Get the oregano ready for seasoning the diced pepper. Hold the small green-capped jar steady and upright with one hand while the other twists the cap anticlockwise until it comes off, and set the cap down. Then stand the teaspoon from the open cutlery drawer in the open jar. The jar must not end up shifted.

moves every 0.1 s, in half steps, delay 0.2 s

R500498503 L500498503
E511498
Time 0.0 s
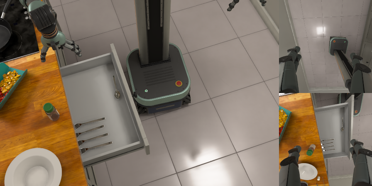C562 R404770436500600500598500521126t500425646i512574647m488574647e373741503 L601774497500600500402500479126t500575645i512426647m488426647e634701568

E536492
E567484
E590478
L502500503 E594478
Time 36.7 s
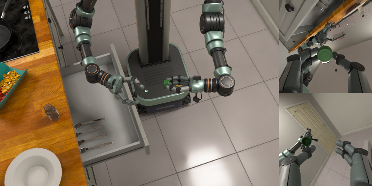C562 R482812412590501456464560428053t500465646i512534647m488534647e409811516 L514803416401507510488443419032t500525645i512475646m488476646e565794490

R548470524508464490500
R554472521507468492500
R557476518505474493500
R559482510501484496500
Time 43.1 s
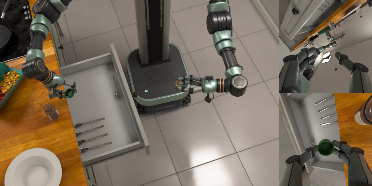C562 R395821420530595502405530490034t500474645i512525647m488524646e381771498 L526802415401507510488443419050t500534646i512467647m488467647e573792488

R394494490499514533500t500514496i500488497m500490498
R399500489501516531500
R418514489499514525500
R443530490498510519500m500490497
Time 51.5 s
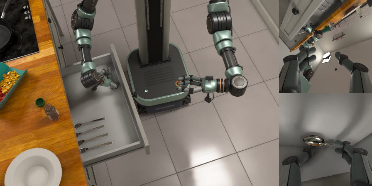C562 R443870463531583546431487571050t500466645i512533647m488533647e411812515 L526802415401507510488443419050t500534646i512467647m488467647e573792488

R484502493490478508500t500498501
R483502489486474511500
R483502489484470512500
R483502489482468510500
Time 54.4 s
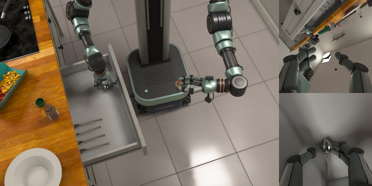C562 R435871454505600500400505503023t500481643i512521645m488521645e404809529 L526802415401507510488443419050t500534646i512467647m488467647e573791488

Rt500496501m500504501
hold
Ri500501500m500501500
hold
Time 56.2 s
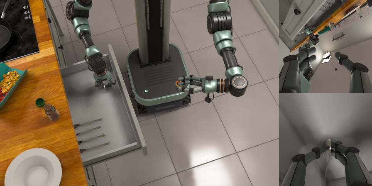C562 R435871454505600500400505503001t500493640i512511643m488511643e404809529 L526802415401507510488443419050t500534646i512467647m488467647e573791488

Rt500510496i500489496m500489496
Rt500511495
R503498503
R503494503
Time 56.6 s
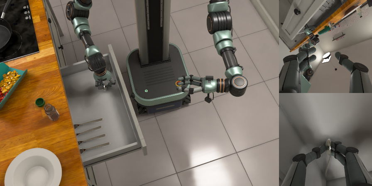C562 R435871454505600500400505503001t500493641i512511644m488511644e404809529 L526802415401507510488443419050t500534646i512467647m488467647e573791488

R507492505
R509492504
R513494505i500488496m500488495
R513494505
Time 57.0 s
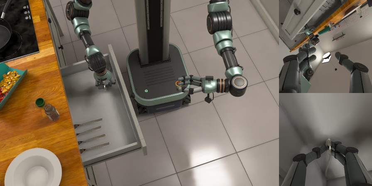C562 R436871454505600500400505503001t500493641i512511644m488511645e404809529 L526802415401507510488443419050t500534646i512467647m488467647e573791488

R513496505
R513498505
R509498504t500512494i500487494m500487495
R507498505
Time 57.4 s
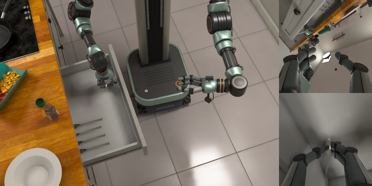C562 R438870455505600500400505503001t500493642i512510645m488511645e407810529 L526802415401507510488443419050t500534646i512467647m488467647e573791488

hold
hold
hold
R492482500
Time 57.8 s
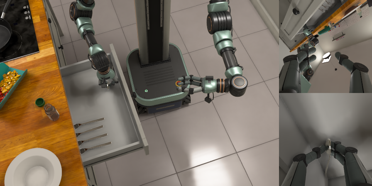C562 R440870456505600500400505503000t500493642i512510645m488510645e408811530 L526802415401507510488443419050t500534646i512467647m488467647e573791488

R483466496498498502500
R473450488497500505500
R471444478493504506500
R469436460484510512500
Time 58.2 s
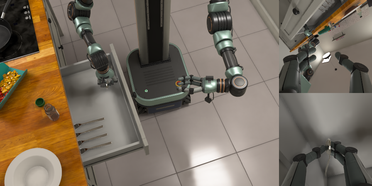C562 R438867455504600500400504503000t500493642i512510645m488510645e405809529 L526802415401507510488443419050t500534646i512467647m488467647e573791488

R470432447477514517500
R471430441474516520500
R470426439472516522500
R469426443470516523500
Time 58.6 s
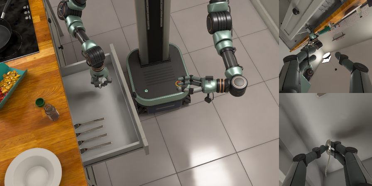C562 R431855447496599490400497509000t500493642i512510645m488510645e396802523 L526802415401507510488443419050t500534646i512467647m488467647e573791488

R465424444470516521500
R464422447467516519500
R462418449467516519500
R463418451467518519500
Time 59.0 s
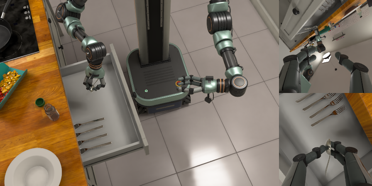C562 R424840434479593471404485522000t500493642i512510645m488510645e395800517 L526802415401507510488443419050t500534646i512467647m488467647e573791488

R461416453469518519500
R460418456469518519500
R458420458467518519500
R456420458467518517500
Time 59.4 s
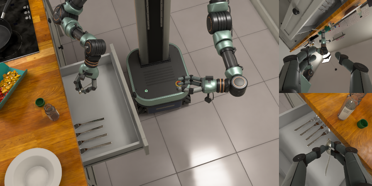C562 R416823422463581455410479538000t500493642i512510645m488510645e394798511 L526802415401507510488443419050t500534646i512467647m488467647e573791488

R457418462467516517500
R455414465467516517500
R456410467469516517500
R458404468467516517500
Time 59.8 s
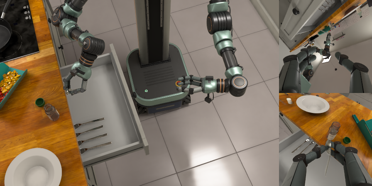C562 R406806413447564444418479553000t500493642i512510645m488510645e393796506 L526802415401507510488443419050t500534646i512467647m488467647e573791488

R459404472467516517500
R457408473467516517500
R451414472467516517500
R447440473470516515500
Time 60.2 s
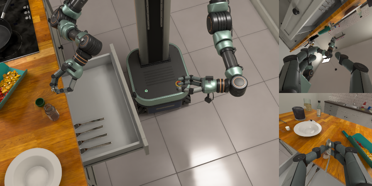C562 R397787406434543439427484567000t500493642i512510645m488510645e393793501 L526803415401507510488443419050t500534646i512467647m488467647e573791488

R445466473474514514500
R456490477482510512500
R470502486490506508500
R485502495495504505500
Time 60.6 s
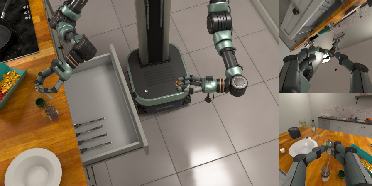C562 R385774399424523440437492577000t500493642i512510645m488510645e394792498 L526802415401507510488443419050t500534646i512467647m488467647e573792488

hold
R503496503498500500500
R503498503
hold
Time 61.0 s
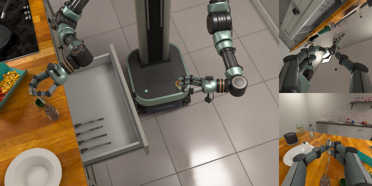C562 R381774397421517441440493579000t500493642i512510645m488510645e395793498 L526802415401507510488443419050t500534646i512467647m488467647e573792488

hold
R507506503499500504500
R515518501498500511500t500512495i500486494m500487494
R521528502499500513500
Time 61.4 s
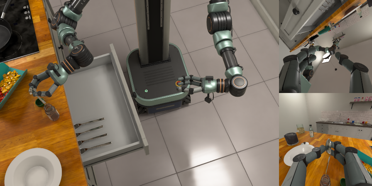C562 R381774397421517441440493579000t500493642i512510645m488510645e395794498 L526803415401507510488443419050t500534646i512467647m488467647e573792488

R519532502501500512500
R513538501500500508500
R507546503499500504500
R503550503
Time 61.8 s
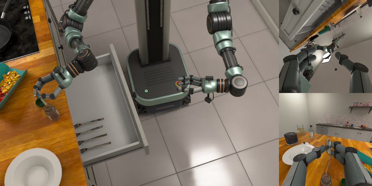C562 R384780396420511441440489579001t500492642i512510645m488510645e402801500 L526803415401507510488443419050t500534646i512467647m488467647e573792488

R503554503
R502554502
R503550503
R503542503
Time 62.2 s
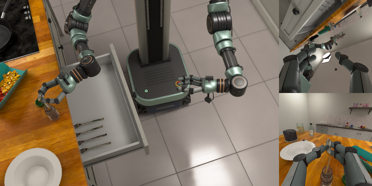C562 R385790396420509441441488580001t500492642i512510645m488510645e406806503 L526802415401507510488443419050t500534646i512467647m488467647e573792488

R501532504
R501524504
R500518502
R502516502
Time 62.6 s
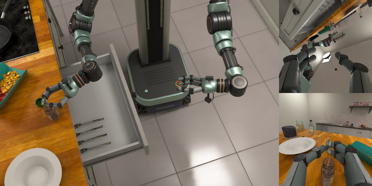C562 R385800396420509441441488580001t500492642i512510645m488510645e410809506 L526802415401507510488443419050t500534646i512467647m488467647e573792488

R503514503
R503514503
R500512502
R500508502
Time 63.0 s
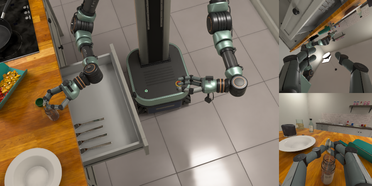C562 R385804396420509441441488580001t500492642i512510645m488510645e412811507 L526803415401507510488443419050t500534646i512467647m488467647e573791488

hold
hold
hold
hold
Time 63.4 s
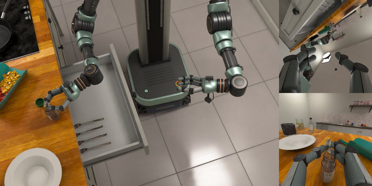C562 R385806396420509441441488580001t500492642i512510645m488510645e412811507 L526802415401507510488443419050t500534646i512467647m488467647e573791488

hold
hold
R501494504
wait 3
R502498502
R502500502t500509496i500490496m500490496
Rt500503499i500496499m500497499
Rt500499500i500501500m500501500
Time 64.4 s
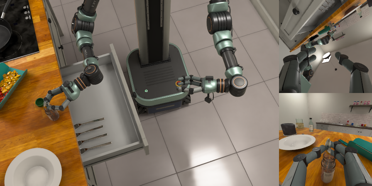C562 R385806396420509441441488580001t500492642i512510645m488510645e412811507 L526802415401507510488443419050t500534646i512467647m488467647e573791488

Rt500498500i500502500m500502500
Rt500497500i500503500m500503500
Rt500496500i500504500m500504500
Rt500486501i500512500m500513500
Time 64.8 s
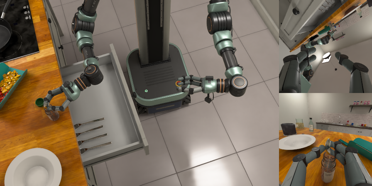C562 R385806396420509441441488580005t500491643i512512646m488512646e412811507 L526802415401507510488443419050t500534646i512467647m488467647e573791488

Rt500478502i500519501m500519501
Rt500481502i500517501
Rt500488501m500510500
Rm500505500
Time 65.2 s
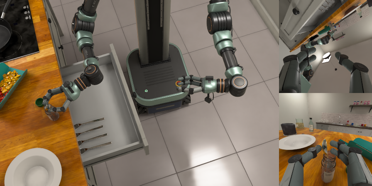C562 R385806396420509441441488580029t500477644i512523646m488523646e412811507 L526802415401507510488443419050t500534646i512467647m488467647e573791488

hold
R503496505t500496500i500504500m500504500
R513492512t500494500i500506500m500506500
R523488520m500505500
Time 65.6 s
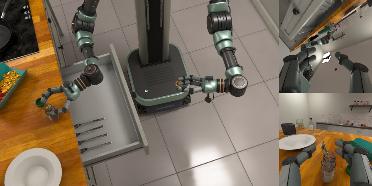C562 R385806396420509441441488580051t500466645i512533647m488534646e412811507 L526802415401507510488443419050t500534646i512467647m488467647e573791488

R537484529
R547480535
R551478538
R551476538
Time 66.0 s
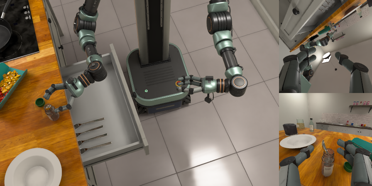C562 R391804400420509441440488579061t500460645i512538647m488539646e414812509 L526802415401507510488443419050t500534646i512467647m488467647e573791488

R550478540
R547478537
R535482529
R525488519
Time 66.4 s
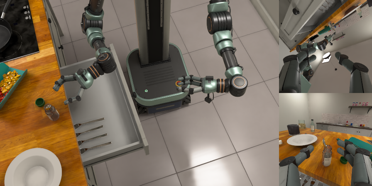C562 R402800409420509441440488579062t500460645i512539647m488539646e424818515 L526802415401507510488443419050t500534646i512467647m488467647e573791488

R510494510
hold
hold
R500498502
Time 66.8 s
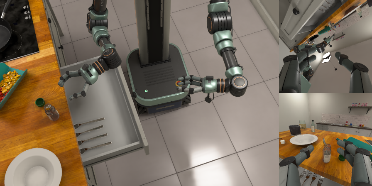C562 R405798411420509441441488579062t500460645i512539647m488539646e428819517 L526802415401507510488443419050t500534646i512467647m488467647e573791488

hold
hold
hold
hold
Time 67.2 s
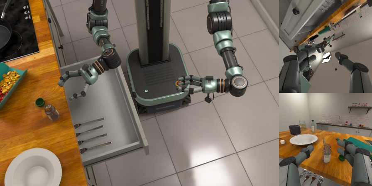C562 R405798411420509441441488580062t500460645i512539647m488539646e428819517 L526802415401507510488443419050t500534646i512467647m488467647e573791488

hold
hold
hold
hold
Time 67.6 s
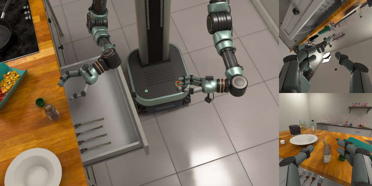C562 R405798411420509441441488580062t500460645i512539647m488539646e428819517 L526802415401507510488443419050t500534646i512467647m488467647e573791488

done
